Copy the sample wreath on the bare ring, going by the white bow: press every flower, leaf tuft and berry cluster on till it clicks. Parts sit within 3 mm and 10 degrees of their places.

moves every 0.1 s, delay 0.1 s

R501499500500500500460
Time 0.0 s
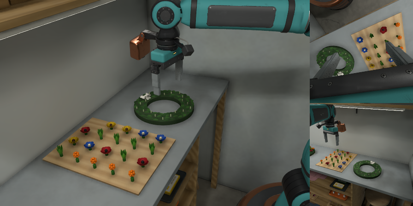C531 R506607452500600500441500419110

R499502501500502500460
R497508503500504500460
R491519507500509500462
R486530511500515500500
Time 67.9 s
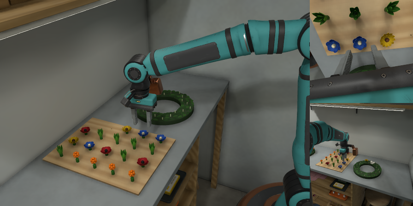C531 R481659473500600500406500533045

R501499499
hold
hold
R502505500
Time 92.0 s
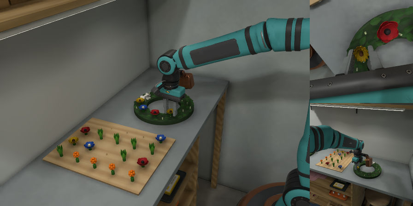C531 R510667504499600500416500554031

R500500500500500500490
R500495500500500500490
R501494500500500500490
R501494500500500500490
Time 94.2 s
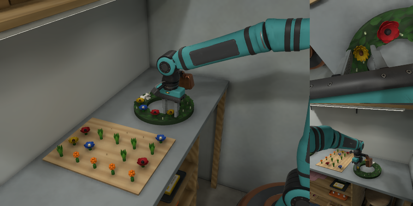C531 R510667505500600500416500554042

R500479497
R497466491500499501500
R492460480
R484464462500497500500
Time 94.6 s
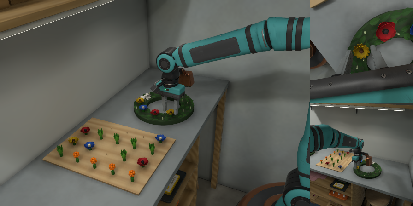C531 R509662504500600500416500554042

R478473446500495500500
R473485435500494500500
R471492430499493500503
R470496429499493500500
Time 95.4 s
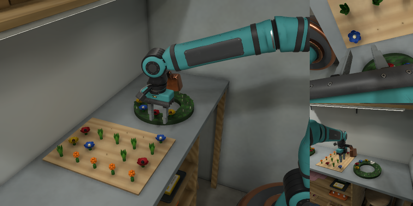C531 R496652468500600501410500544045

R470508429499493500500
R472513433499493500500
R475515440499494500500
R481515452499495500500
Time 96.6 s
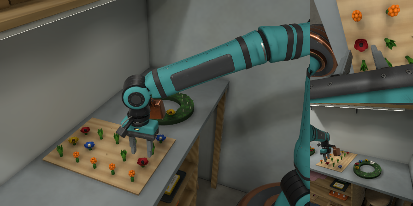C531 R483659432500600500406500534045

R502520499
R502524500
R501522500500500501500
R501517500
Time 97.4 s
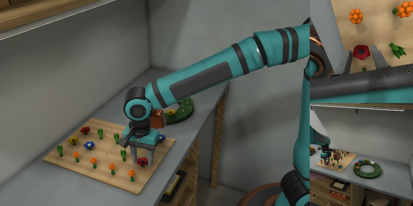C531 R483669432500600500406500534045

hold
hold
hold
hold
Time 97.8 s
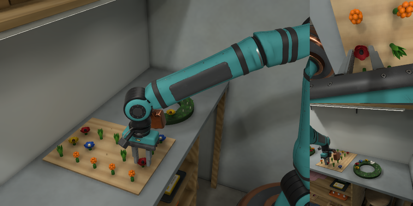C531 R483669432500600500406500534033

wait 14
R501493500
R501487500
R501475500
R503465502
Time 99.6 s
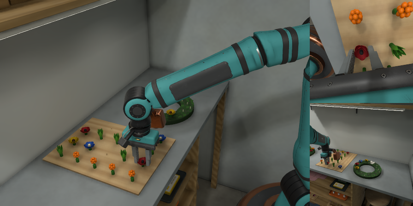C531 R483668432500600500406500534032

R507455510500501500500
R514451521500502500500
R522457537500504500500
R530469551500505500500
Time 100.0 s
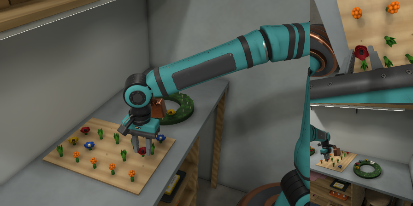C531 R484656434500600500406500534032

R536481561500505500500
R539490566500505500500
R540495568501505500500
R541498568501505500500
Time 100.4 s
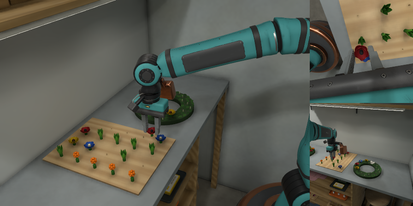C531 R492649452500600499408500539032

R541499569501506500500
R541500569501506500500
R541501569501506500500
R540502569501506500500
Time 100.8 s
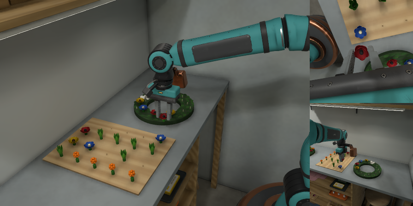C531 R503648473499600499410500544032

R540505568501505499500
R540508567501505499500
R538514564501505499500
R535517559501505500500
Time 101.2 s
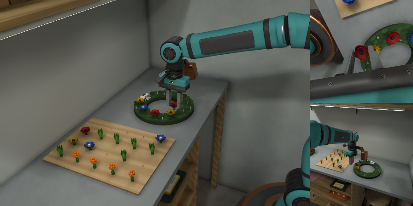C531 R514650494499600499413500549032

R528517547501504500500
R521514535501503500500
R513509521
hold
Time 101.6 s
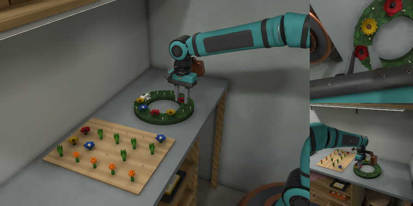C531 R522654511499600499415500553032

hold
hold
hold
hold
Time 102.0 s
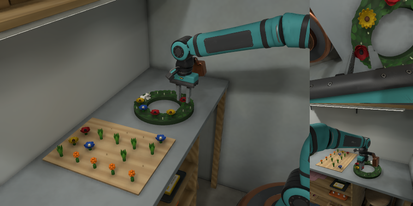C531 R524656514499600499416500554032

hold
hold
R500500499
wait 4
R501504499
R501510499
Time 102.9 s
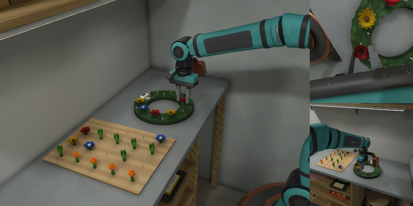C531 R524656514499600500416500554032

R501517499
R501521499
R501523499
R501524499501501500490
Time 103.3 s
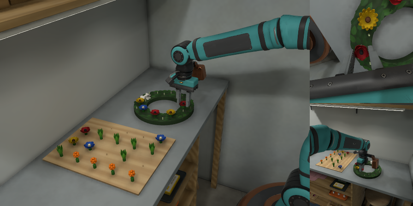C531 R524661513500600500416500554032

R501521499501501500490
R500517499500500500490
R500514499500500500490
R501509499500500499490
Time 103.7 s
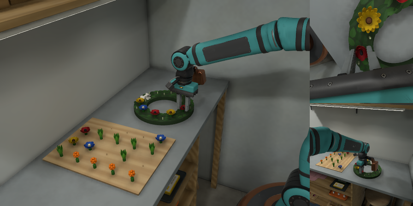C531 R524666513499600500416499554024

R501505499500500499490
R501501499500500499490
R501500499499500500490
R501500499500500500491
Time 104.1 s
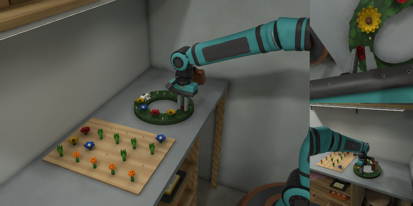C531 R524666513500600500416500554017

R501500499500500500491
R501500499500500500492
hold
hold
hold
hold
R501499499
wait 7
R501499499500500500526
hold
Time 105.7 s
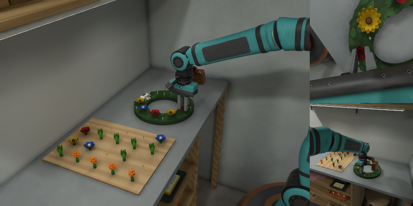C531 R524666513500600500416500554016

hold
hold
R500497500
R500491500
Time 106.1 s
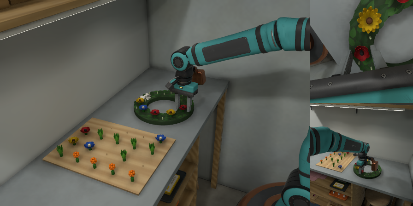C531 R524666513500600500416500554042

R500482498
R496469491
R490460481500498500500
R480463464500495500500
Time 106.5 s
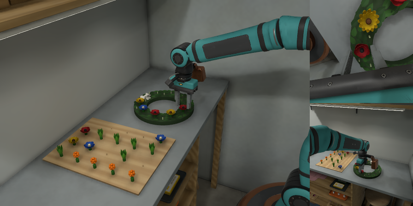C531 R523659511500600500416500554042

R471473449500493500500
R464485438500491500500
R462494433499491500503
R460501431499490501500
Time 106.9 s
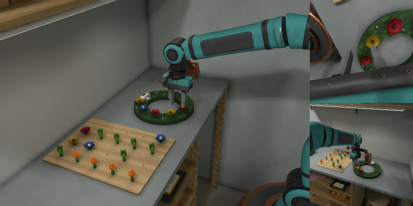C531 R514652494500600501412500547045

R461507431499490501500
R462512434499490501500
R466516440499491501500
R473515452499493500500
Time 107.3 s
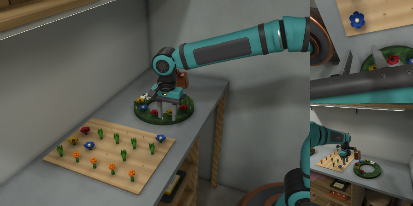C531 R504655476500600501408500539045

R481513465
R489508480
R495504490
R499501496500499501500
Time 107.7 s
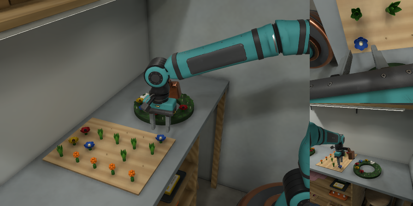C531 R499659465500600500406500534045

hold
hold
hold
hold
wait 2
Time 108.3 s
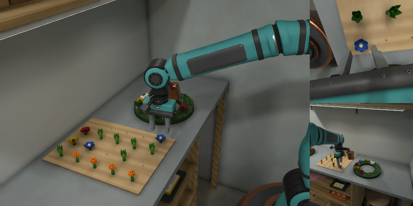C531 R498659465500600500406500533045

R502498501
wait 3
R501500500
R501506500
R501512500
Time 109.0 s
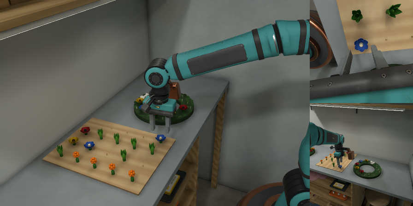C531 R498659465500600500406500533045

R501520500
R501524500
R501523500
R501518500
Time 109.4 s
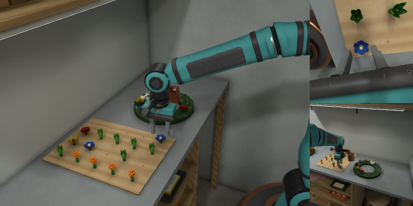C531 R498664465500600500406500533045

hold
R501504500
hold
R501499500500500500486
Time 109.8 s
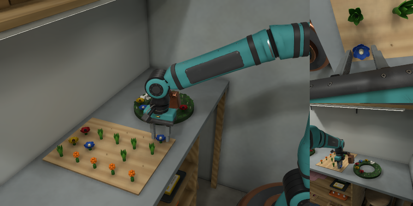C531 R498669465500600500406500533045

hold
hold
hold
hold
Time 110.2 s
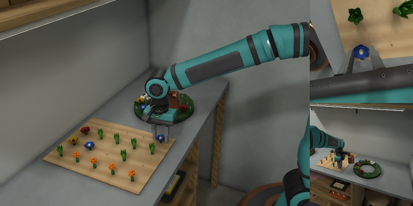C531 R499669465500600500406500533034

hold
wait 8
R501494500
R501489500
R501478500
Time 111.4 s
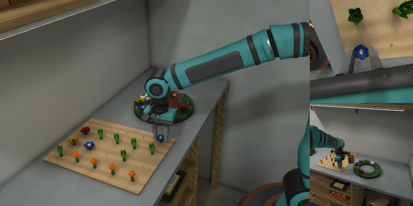C531 R498668465500600500406500533032

R502469501
R505459506500501500500
R509454514500502500500
R517457530500504500500
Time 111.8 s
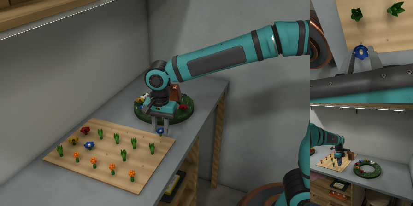C531 R499659466500600500406500534032

R526466544500505500500
R532478555500506500500
R535487561500507500500
R537494563500507500500
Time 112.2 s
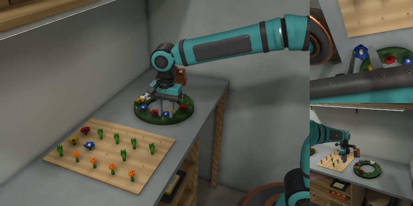C531 R505649479500600500408500539032

R537497564500507500500
R538500565501506500500
R538502565501506499500
R537506565501506499500
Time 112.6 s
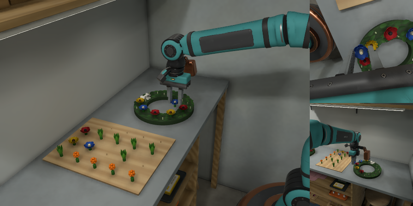C531 R515648499499600499411500545032

R537509563501507499500
R534514560501507500500
R532517554501506500500
R525517543
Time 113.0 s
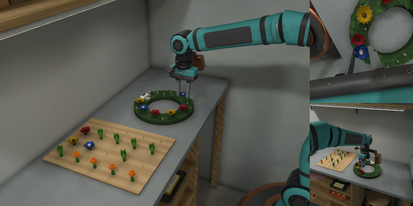C531 R526652521499600499414500552032

R518514531501503499500
R511508518
hold
hold
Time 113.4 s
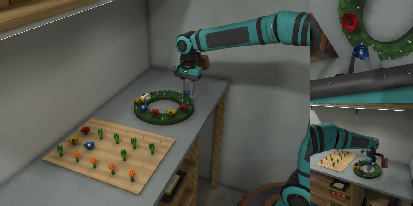C531 R530656529500600500416500554032

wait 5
R500499499
hold
hold
R500505498
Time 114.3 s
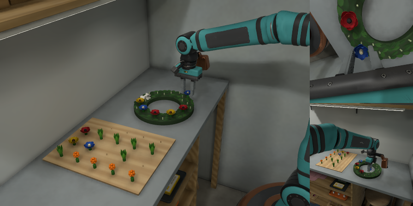C531 R530656529500600500416500554032

R500511498
R500518498
R500522499
R500524499
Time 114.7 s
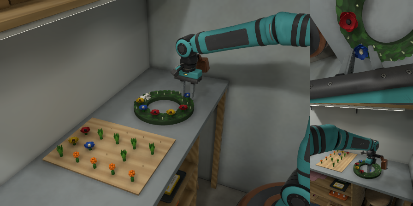C531 R530660529500600500416500554032

R500524499500500501490
R500521499500500501490
R501517499500500501469
hold
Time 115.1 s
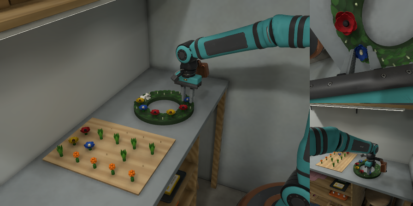C531 R529666529500600500416499554026

hold
R501506499
R501502499
R501501499
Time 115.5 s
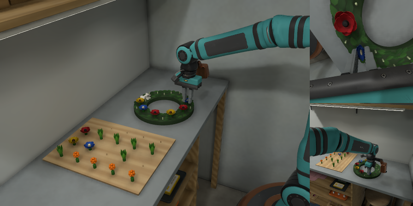C531 R530666529499600500416499554016

hold
hold
hold
R501499499
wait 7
R501499499500500500527
hold
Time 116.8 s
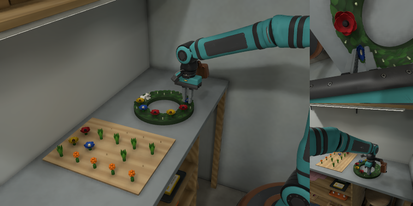C531 R530666529499600500416499554016

hold
hold
R500497500
R500492499
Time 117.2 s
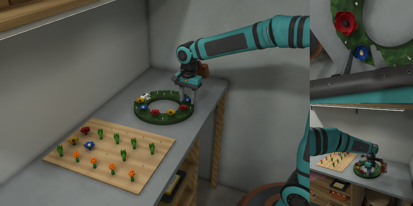C531 R530666529499600500416500554043

R499484498
R494471495
R485462489
R469464479500499500500
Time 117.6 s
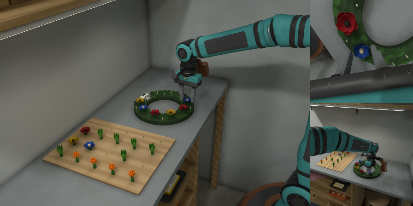C531 R529662529499600500416500554043

R455472469500497500500
R444484462500496499500
R439491459500496500503
R438495457499496500500
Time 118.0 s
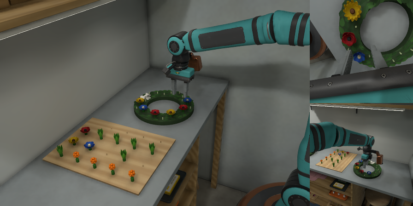C531 R518653521500600500415500552043

R437497457499496501500
R437499457499496501500
R437499457500496501500
R437500457500495501500
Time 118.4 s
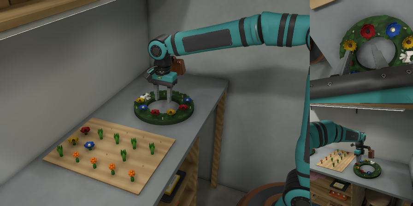C531 R500652507500600500413500549046

R437499457500495500500
R436499457499496500500
R436499457499496500500
R437500457499496501500
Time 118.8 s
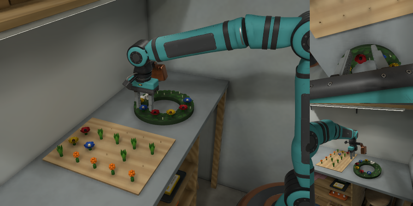C531 R479652491501600501410500544046

R437500457499496501500
R437500457499496501500
R437501457500496501500
R437504457500495501500
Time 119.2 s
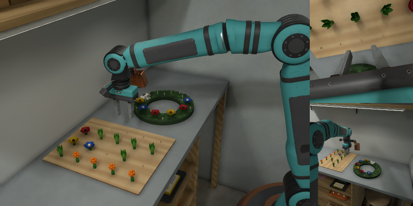C531 R460652477500600500408500540046

R439507458
R442512461499496501500
R448515465499496501500
R459514472
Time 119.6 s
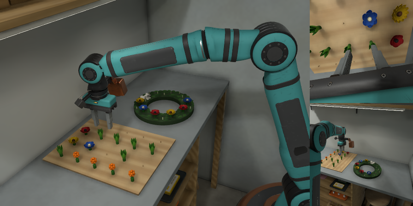C531 R441655464500600500407500536046

R471511480
R484506488
R492502494
hold
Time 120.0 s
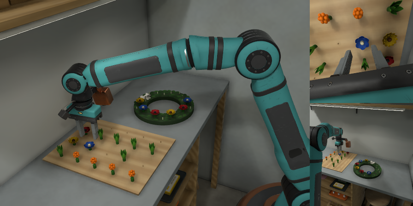C531 R433658457500600500406500534046

hold
hold
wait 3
R502498501
hold
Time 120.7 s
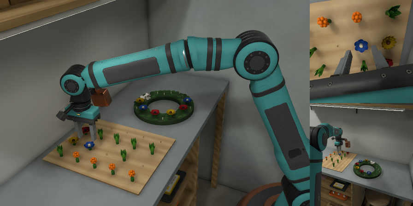C531 R432659456500600500406500534046

hold
hold
R502499501
R502505501
R502512501
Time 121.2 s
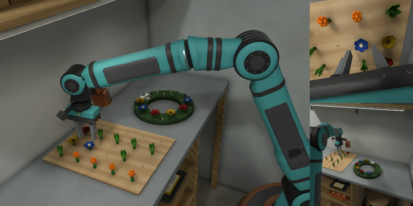C531 R432659457500600500406500534046

R501520501
R501524500
R501522500500499500500
R502517500
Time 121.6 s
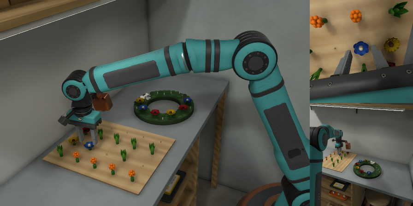C531 R432666457500600500406500534046

hold
hold
R501500500
R501499500500500500486
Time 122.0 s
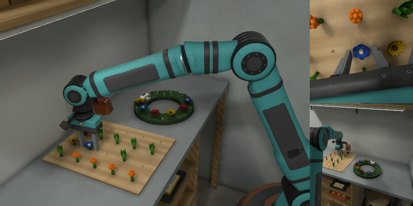C531 R432669457500600500406500533046

hold
hold
hold
R501498500500500500496
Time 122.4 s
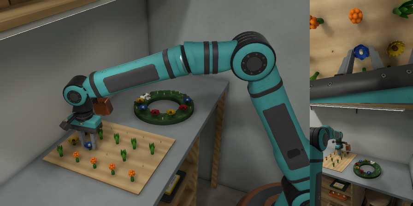C531 R432669457500600500406500533034

hold
hold
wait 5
R501493500
R501486500
